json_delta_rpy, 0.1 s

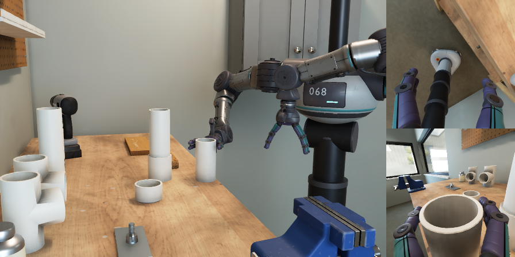R 220 -304 104, 98 18 -1, 18 -98 0, 77, tips 0 -45 96, 8 43 97, -8 44 97. L 272 -46 142, 0 0 -100, 0 -100 0, 83, tips 0 50 96, 8 -49 97, -8 -49 97. Camera 1221 254 362, -85 -50 -18, -51 86 0

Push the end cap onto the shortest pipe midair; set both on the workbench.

{"right": {"grip": 0.82, "thumb": {"thumb_x": 0.0, "thumb_y": 5.5, "thumb_z": 0.3}, "index": {"index_x": 0.0, "index_y": -4.3, "index_z": 0.1}, "middle": {"middle_x": 0.0, "middle_y": -5.6, "middle_z": 0.2}}}
